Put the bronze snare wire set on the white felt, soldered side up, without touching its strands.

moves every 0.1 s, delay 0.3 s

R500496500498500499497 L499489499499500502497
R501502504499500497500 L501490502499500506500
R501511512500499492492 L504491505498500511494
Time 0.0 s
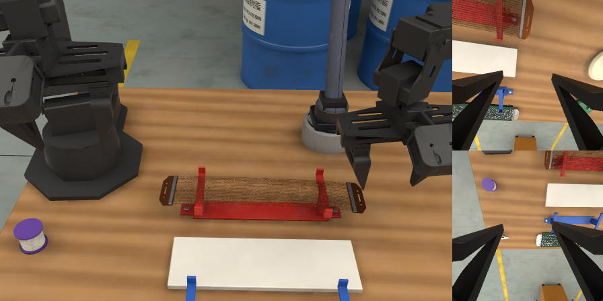C539 R458580350499600501600501504066 L555607365502600501600498503066

R501524522502499488500 L509492510498501516500
R502536530503499484494 L513491515497501521494
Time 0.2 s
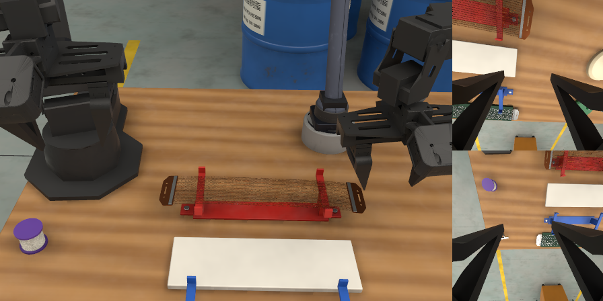C539 R458580350500600501600500504063 L555607366502600501600498503063

R504543535504499483500 L515495519498501522500
R506546537504498482495 L515501520498500523494
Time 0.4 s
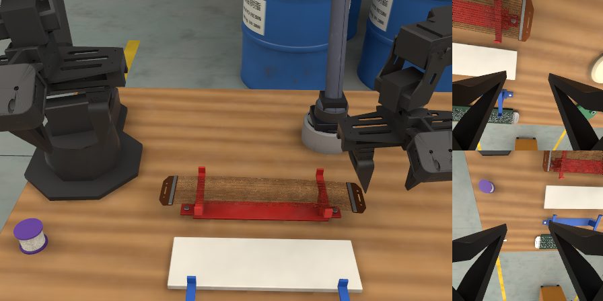C539 R458583352503600503600497505056 L555609367498600502600502503057

R507545537504498482500 L513502519498501522500
R508543535505499482494 L512502517498500522494
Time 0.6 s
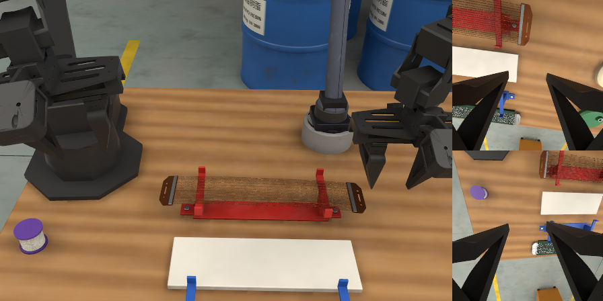C539 R459592359514599507599486506050 L558610370486599501599514502051

R508541532506499482500 L510501515498500522500
R509539530507500482494 L508501513498500522494
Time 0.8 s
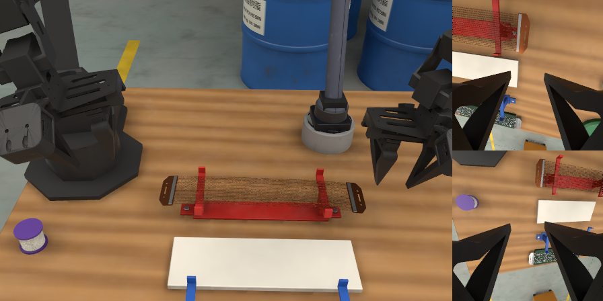C539 R459598364521597509597478507045 L560613373478597501597522501045

R509536527507500482500 L506501511498500522500
R510534525507500482494 L504501509498499522494
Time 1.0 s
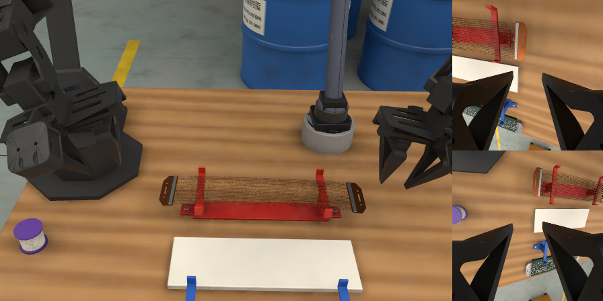C539 R460605369530594513595469507039 L562615376468595501595532500039

R511531522507500482500 L502501507498499522500
R512528520507500482500 L500501505498498521500
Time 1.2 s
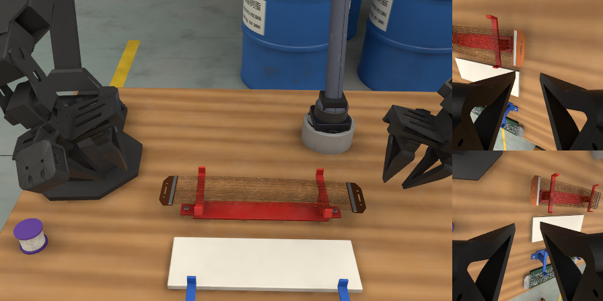C539 R462612374539590518591459507033 L563617379458591501591542499033

R512524517507500482500 L499505503499498520500
R512520515508500482500 L498510502500497518500
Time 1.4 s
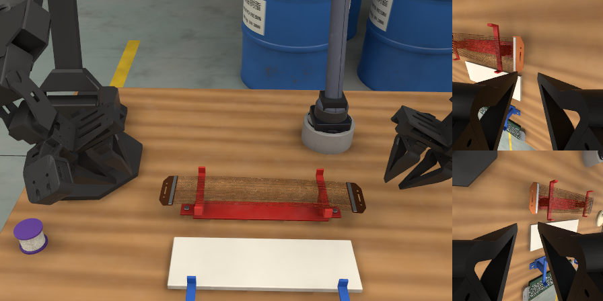C539 R463619379550584523585448506027 L564620381446584501584554497027

R513515513508500482500 L497511501501497518500
R513510511508499481500 L496511501503497518500
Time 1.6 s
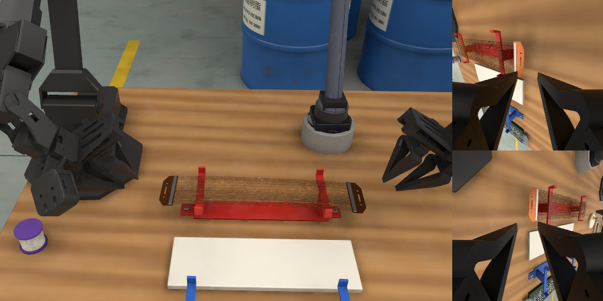C539 R465623383558577526579439505027 L564622382438578501578562495027

R511506508507499483500 L495509500504498516500
R508503506507500485500 L495504499504497514500
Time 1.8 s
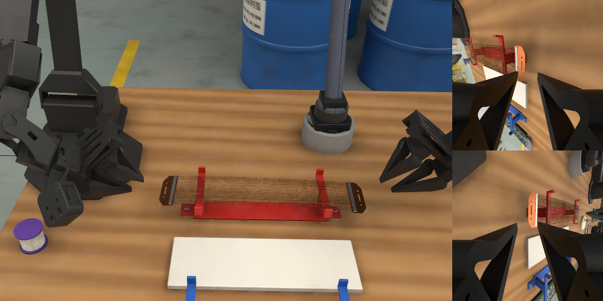C539 R467626385565570530573432502027 L564624383430571501571570493027

R505500504505500490500 L496500498504497511500
R503499502
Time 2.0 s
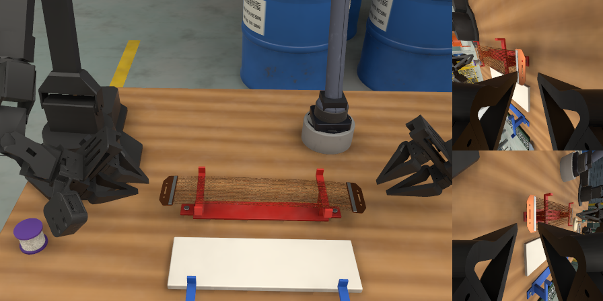C539 R469627386570564533567426501027 L563626383425566502566575492027

hold
R502499501501501498500
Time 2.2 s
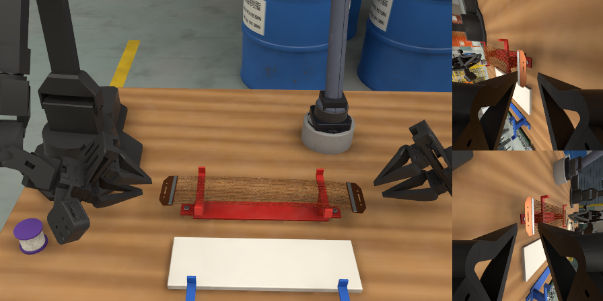C539 R470628387574557535562421499027 L563627383421561503561579494027

hold
hold
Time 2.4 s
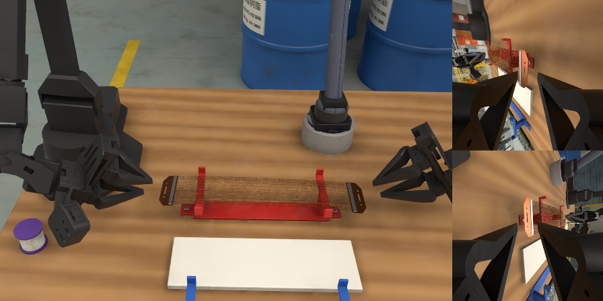C539 R470628387575555536560420498027 L562627383419558503558581496027

R504501502500500498500 L495498498499500503500
R509504503499499497500 L488497497499500506500
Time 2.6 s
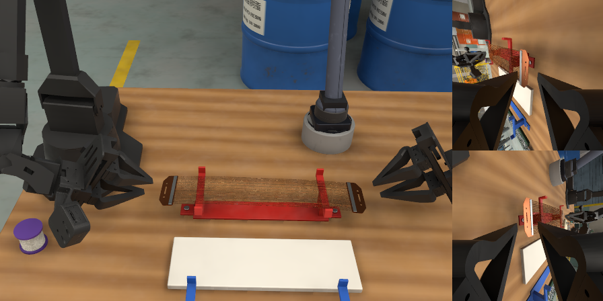C539 R470628387576554536559419497027 L562627383418558502558582497027

R514508506499498496500 L482499496499500508500
R518511508500498495500 L476500496499499510500
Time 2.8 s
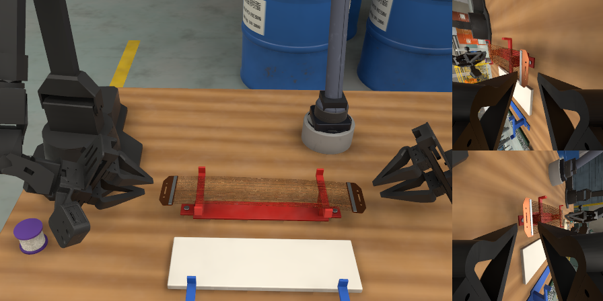C539 R470628387576554536559419497027 L562627383418558502558582497027

R518511509501499495500 L475500497499499509500
R514509507501500496492 L478500498500499507493
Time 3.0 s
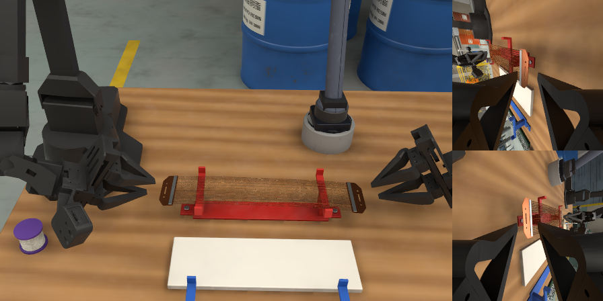C539 R472629388577553536558418498027 L561628383417556502556583496027

R510502504500500497500 L483492498500499506500
R507494501499500498490 L487482496499499505487
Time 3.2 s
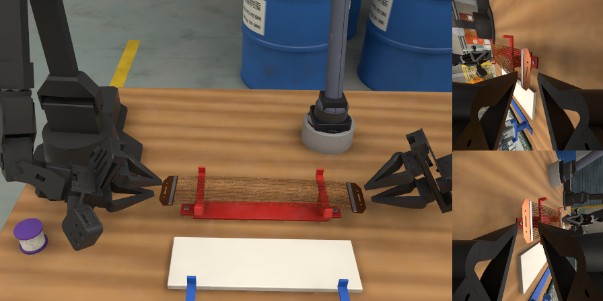C539 R474631389578551537555417499027 L558629382415552502552585496027

R504488499 L491475496498499504500
R501484498499500500488 L494472496498499504487
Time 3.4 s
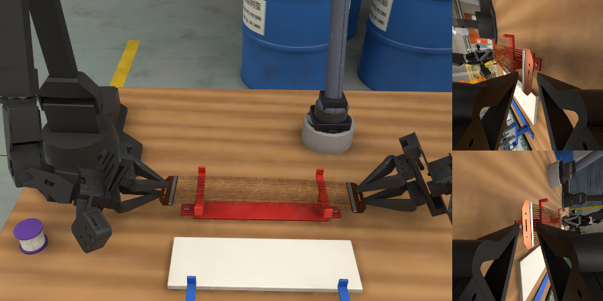C539 R477632390579549538553415498019 L555631382413550501550587497020

R500483498498500500500 L495468497
R500483497 L495466497
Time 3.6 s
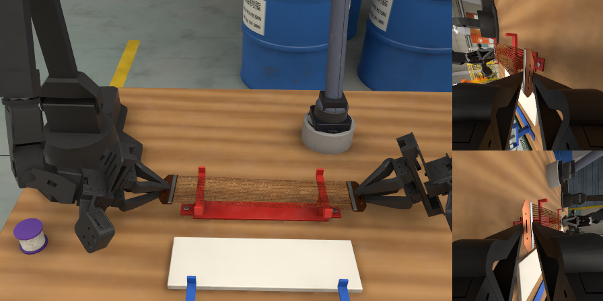C539 R477632390579549538553415498012 L554630382413549501549587497013

R500482497 L496468497
R502480497 L495467497497500503500
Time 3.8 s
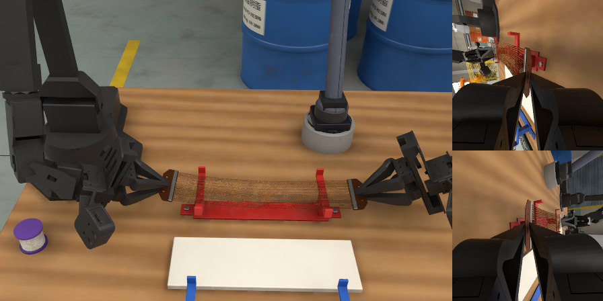C539 R478629391579548538553415497001 L554627382413549501549587498001

R503480497 L494466497
R504481497 L493467497
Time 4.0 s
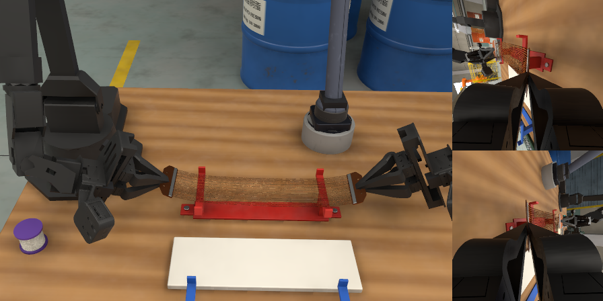C539 R478626391579549538553415498000 L554625382413549501549587498000

R503486497 L494470497
R502490497
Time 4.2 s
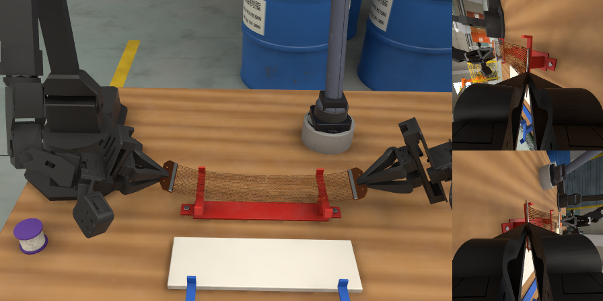C539 R478624391579549538553415498000 L553623382413549501549587498000

hold
hold
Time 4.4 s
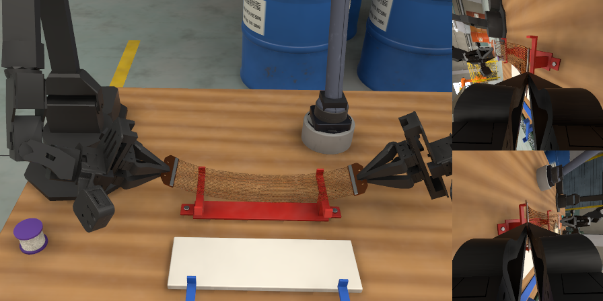C539 R479622391579549538553416498000 L553620382413549501549587498000

R501495496 L495479497
R501488493 L494472493
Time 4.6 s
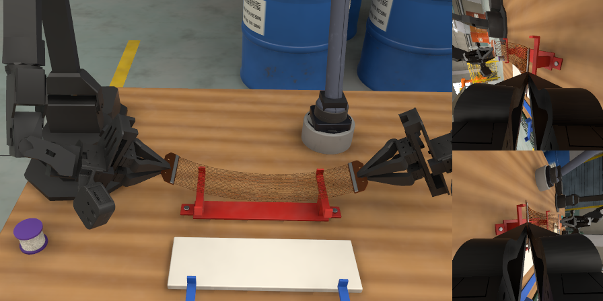C539 R479621391579549538553416498000 L553619382413549501549587498000

R502480487497499501500 L493462488497499505500
R501473474498499501500 L494453477
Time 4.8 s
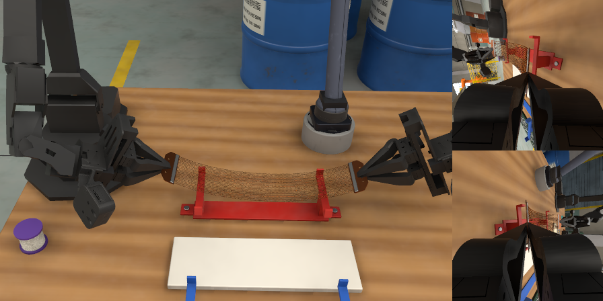C539 R479621391579549538553415498000 L553619382413549501549587498000

R501471462499499502500 L496450466
R500477450499499502500 L497462454497499502500
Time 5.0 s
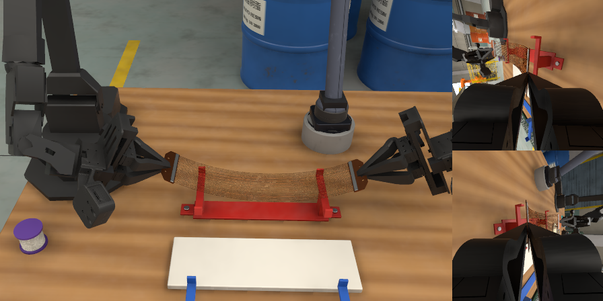C539 R479620390579549538554416498000 L553618382413549501549587498000

R500487444499498502500 L497478446497500501500
R501503442498498502500 L497498445497500500500
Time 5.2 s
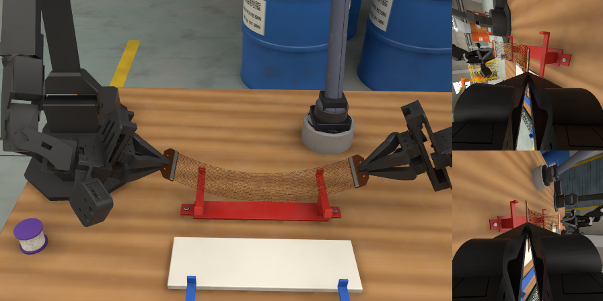C539 R479616386578550538555416498000 L552613379413549500549587499000

R501517445497498501500 L498516449498500499500
R502531460498499501500 L499530463499499499500
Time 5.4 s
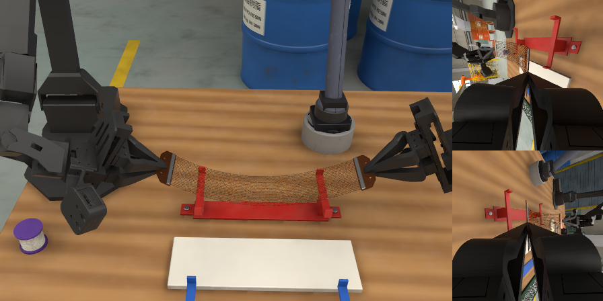C539 R479612376577551538556417498000 L552608370412548499548588499000

R502540475499499500500 L500538477500499499500
R503539487 L499538488
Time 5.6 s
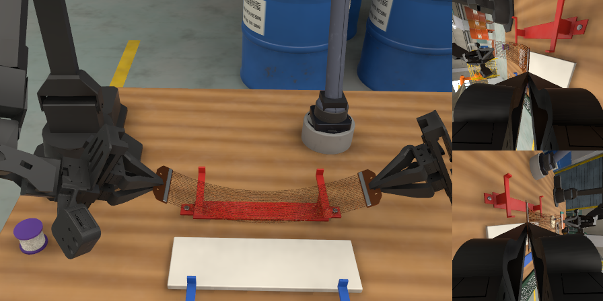C539 R479614368576552539557418498000 L552611361413550499550587499000

R503534492 L499531493
R502524494 L500521495
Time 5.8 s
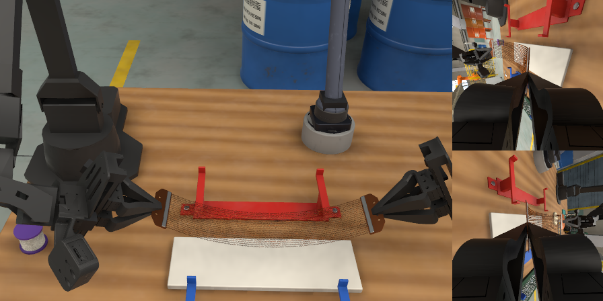C539 R479621363575552540558418499000 L552618357417556497555583502000

R502516496 L501514496
R502509497
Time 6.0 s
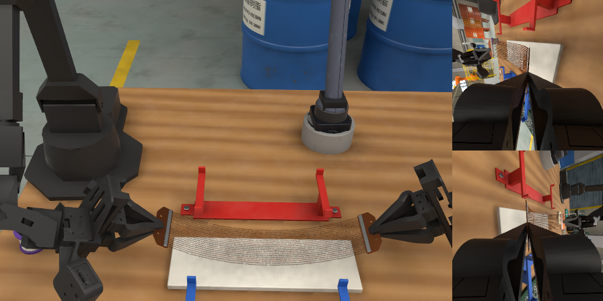C539 R479626362575552540558418499000 L552623356415552499552585499000

L500501499
R502501498499500499500 L499498500
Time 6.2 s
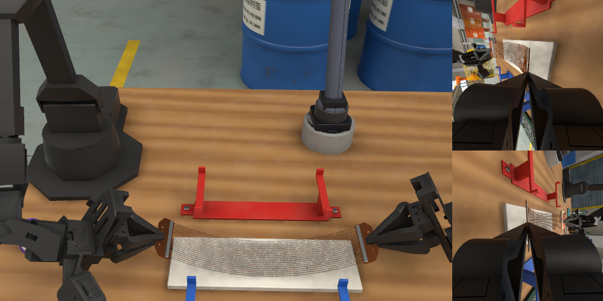C539 R479630362575553540558418499000 L552628355414552498552586499000

hold
hold
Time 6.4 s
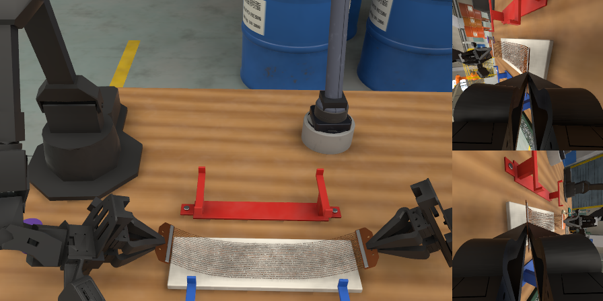C539 R479631361575553540558418499000 L552629355414552498552586500000

hold
R500502496498500500512 L496498500498501500512
